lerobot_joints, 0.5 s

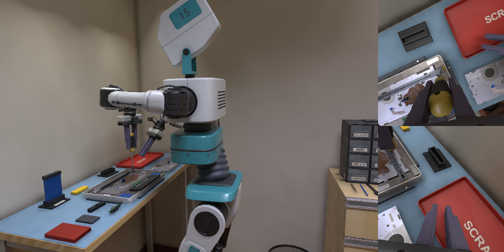R joints 2 44 3 114 -111 79 -32, 460 -275 72, 40 47 -78, 76 -65 0, 16. L joints 94 -10 -92 67 -85 89 60, 436 -121 152, 0 0 -100, -30 -95 0, 33. Torso joints 374. Base. Camera -277 1112 449, 30 -94 -14, -95 -30 -2
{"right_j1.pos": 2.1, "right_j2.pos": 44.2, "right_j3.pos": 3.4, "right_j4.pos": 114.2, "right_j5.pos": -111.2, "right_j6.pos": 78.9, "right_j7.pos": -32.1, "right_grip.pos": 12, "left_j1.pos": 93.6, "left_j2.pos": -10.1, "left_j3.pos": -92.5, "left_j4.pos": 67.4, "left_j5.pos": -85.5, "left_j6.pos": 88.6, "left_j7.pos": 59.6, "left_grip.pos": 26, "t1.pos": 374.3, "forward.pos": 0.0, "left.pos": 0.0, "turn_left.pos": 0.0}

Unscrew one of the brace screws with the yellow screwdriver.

{"right_j1.pos": 2.2, "right_j2.pos": 44.2, "right_j3.pos": 3.3, "right_j4.pos": 114.2, "right_j5.pos": -111.2, "right_j6.pos": 78.9, "right_j7.pos": -32.0, "right_grip.pos": 12, "left_j1.pos": 94.5, "left_j2.pos": -10.1, "left_j3.pos": -94.0, "left_j4.pos": 67.5, "left_j5.pos": -84.0, "left_j6.pos": 87.2, "left_j7.pos": 125.6, "left_grip.pos": 18, "t1.pos": 374.1, "forward.pos": -0.1, "left.pos": 0.1, "turn_left.pos": 0.0}
